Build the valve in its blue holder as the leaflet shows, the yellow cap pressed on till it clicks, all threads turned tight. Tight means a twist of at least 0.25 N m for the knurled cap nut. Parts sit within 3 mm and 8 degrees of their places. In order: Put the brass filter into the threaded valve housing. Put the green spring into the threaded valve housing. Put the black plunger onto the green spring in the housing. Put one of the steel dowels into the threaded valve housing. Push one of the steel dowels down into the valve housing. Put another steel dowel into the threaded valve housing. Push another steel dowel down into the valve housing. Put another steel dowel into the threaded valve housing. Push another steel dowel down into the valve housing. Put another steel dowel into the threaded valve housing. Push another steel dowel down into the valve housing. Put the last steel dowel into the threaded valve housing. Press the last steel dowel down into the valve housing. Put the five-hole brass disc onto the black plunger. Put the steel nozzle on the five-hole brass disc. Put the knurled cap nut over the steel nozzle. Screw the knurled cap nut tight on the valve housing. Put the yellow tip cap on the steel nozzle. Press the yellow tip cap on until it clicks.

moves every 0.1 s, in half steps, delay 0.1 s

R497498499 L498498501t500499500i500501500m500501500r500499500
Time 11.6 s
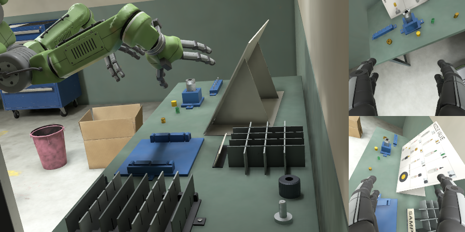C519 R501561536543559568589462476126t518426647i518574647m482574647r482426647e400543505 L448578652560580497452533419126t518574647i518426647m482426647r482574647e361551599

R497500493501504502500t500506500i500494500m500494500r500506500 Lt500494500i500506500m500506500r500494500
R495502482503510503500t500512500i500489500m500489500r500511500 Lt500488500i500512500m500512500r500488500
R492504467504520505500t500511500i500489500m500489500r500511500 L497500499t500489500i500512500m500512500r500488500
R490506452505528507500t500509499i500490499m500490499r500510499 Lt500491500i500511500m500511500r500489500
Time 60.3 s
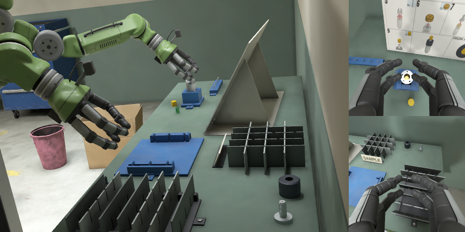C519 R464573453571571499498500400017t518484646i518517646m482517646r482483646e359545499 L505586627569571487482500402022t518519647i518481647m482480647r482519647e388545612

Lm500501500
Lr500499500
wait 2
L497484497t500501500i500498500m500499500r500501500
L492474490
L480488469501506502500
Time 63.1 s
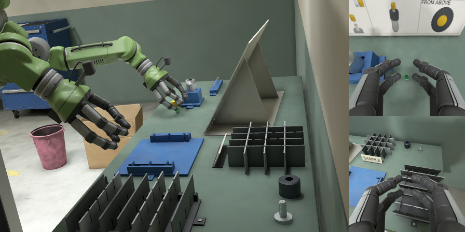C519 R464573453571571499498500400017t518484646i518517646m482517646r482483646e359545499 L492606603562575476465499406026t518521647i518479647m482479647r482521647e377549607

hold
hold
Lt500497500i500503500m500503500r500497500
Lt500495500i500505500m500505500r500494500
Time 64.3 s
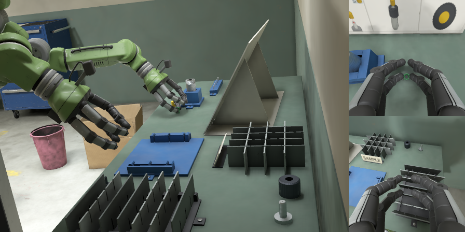C519 R464573453571571499498500400017t518484646i518517646m482517646r482483646e359545499 L492607603562575477465500406002t518508647i518490647m482486648r482514648e377550607

L498496501t500499500i500503500m500503499r500497499
L498484501t500497498i500505497m500508497r500492497
L498466501t500493496i500511494m500514494r500486494
L498444501500498500500t500489494i500516491m500519491r500481491
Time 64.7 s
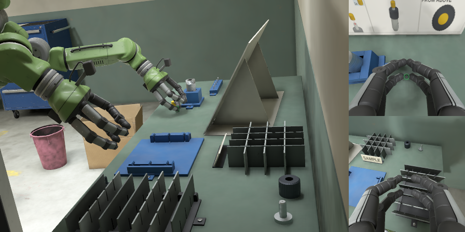C519 R464573453571571499498500400017t518484646i518517646m482517646r482483646e359545499 L491605603562575477465500406000t518506646i518493646m482487647r482513647e376549607

L501428504500494500500t500496498i500506497m500509497r500491497
L509420518500490500500t500499499i500502499m500506498r500494498
L520420535500488500500
L532436556498486501500t500499499
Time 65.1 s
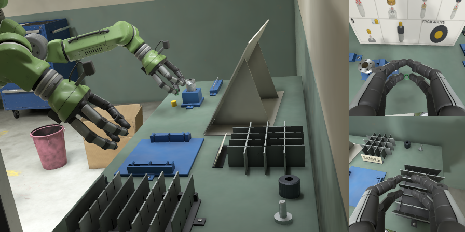C519 R463572453571571499498500400017t518484646i518517646m482517646r482483646e359545499 L493589606564574480470500405000t518506646i518493646m482487647r482513647e376546607

L541456572500486500500
L544474575500488500500
L540484570500490500500
L526500550500492500500
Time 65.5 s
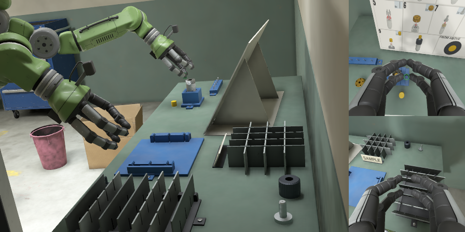C519 R464573453571571499498500400017t518484646i518517646m482517646r482483646e359545499 L503581621565575486479499402000t518506646i518493646m482487647r482513647e386542610

L513514527
L504510511t500498499
L499502503
hold
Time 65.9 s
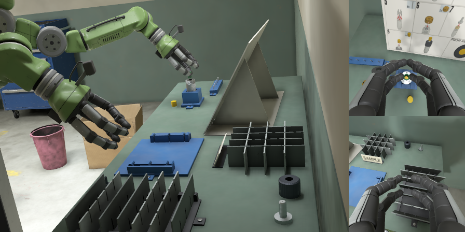C519 R464572453571571499498500400017t518484646i518517646m482517646r482483646e359545499 L506583626565575487482499402000t518506646i518493646m482487647r482513647e391542613

Lt500497500i500503499
hold
Lt500497499
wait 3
L498502501
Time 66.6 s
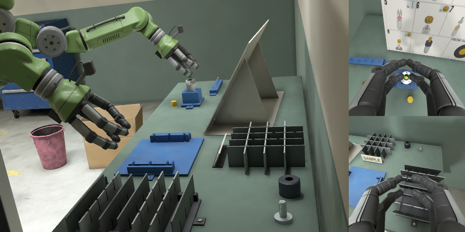C519 R464572453571571499498500400017t518484646i518517646m482517646r482483646e359545499 L506583626565575487482500402000t518506646i518493646m482487647r482513647e391542613

L499508503
L499508503
L498504501
L497504499
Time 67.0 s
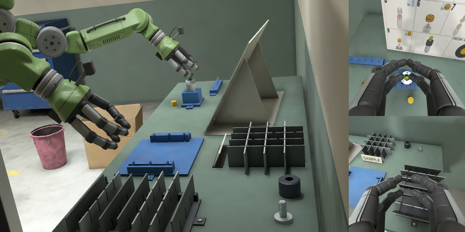C519 R464573453571571499498500400017t518484646i518517646m482517646r482483646e359545499 L506584627565575487482500402000t518506646i518493646m482487647r482513647e391542613

L497504499
L497504499
L498504501
L498504501
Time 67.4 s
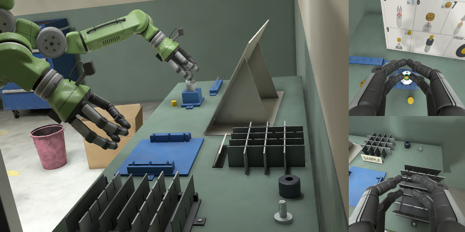C519 R464572453571571499498500400017t518484646i518517646m482517646r482483646e359545499 L506585626565575487482500402000t518506646i518493646m482487647r482513647e391543613

L498504501
hold
hold
hold
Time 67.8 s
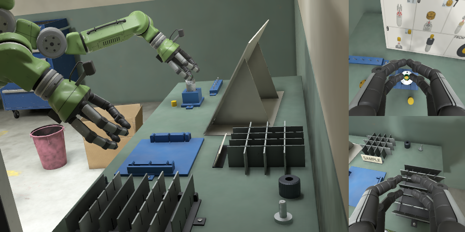C519 R464573453571571499498500400017t518484646i518517646m482517646r482483646e359545499 L506586626565575487482500402000t518506646i518493646m482487647r482513647e391543613

hold
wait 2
Lt500499499i500502499m500506498r500495498
Lt500506500i500496500m500501499r500500499
Lt500511501i500490501m500496500r500505500
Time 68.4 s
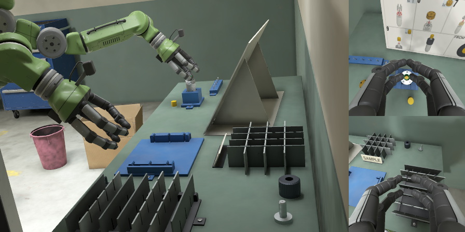C519 R464573453571571499498500400017t518484646i518517646m482517646r482483646e359545499 L506586626565575487482500402000t518506646i518493646m482487647r482513647e391543613

Lt500512501i500488501m500494500r500506500
Lm500494500r500506500
Lt500504500m500494500r500506500
Lr500503500
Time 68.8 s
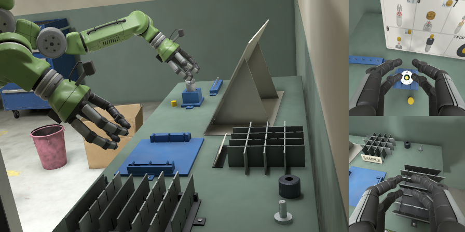C519 R464572453571571499498500400017t518484646i518517646m482517646r482483646e359545499 L506586626565575488482500402021t518518647i518481647m482482647r482519647e391543613

Lm500499500r500501500
Lm500501500r500499500
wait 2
R498482501 L496482501t500499500i500502500r500499500
R498462501 L497466508t500495498i500507497m500506498r500494498
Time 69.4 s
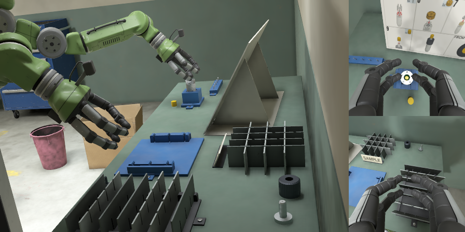C519 R464572453571571499498500400017t518484646i518517646m482517646r482483646e359545499 L506586626565575487482500402023t518519647i518480647m482480646r482520647e391543613

R498442501 L491454527t500498500i500503500m500502500r500498500
R498428501 L486448548t500497499i500504499m500503499r500496499
R500414500 L483446567t500494499i500508498m500508498r500492498
R500410500 L481446578t500501501i500499501m500500501r500500501
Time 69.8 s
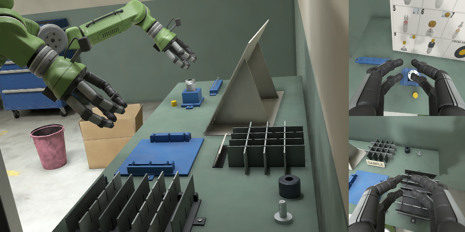C519 R464559453571571499498500400017t518484646i518517646m482517646r482483646e361541498 L504576634566574488482500402015t518516646i518485646m482484646r482516646e391540614

R500416500 L481450578
R498424501 L482456571t500504501
R498440501 L487464554i500497500
R497460499 L488476537m500499500r500501500
